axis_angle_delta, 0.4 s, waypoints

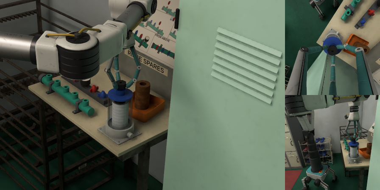R 568 -158 195, 0 0 -100, 90 43 0, 30, tips 0 -20 199, 18 11 199, -18 13 199. Base. Camera 63 -1421 951, 36 78 -50, 92 -40 5

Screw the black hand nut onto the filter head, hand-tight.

position: 0.0 0.1 0.1; rotation: 0.00 0.00 -1.00 53.0; gripper: 1.5; thumb: 0.0 2.5 -0.9; index: -2.9 -1.9 -1.3; middle: 2.7 -2.1 -1.3
base: 0.0 0.0 0.0
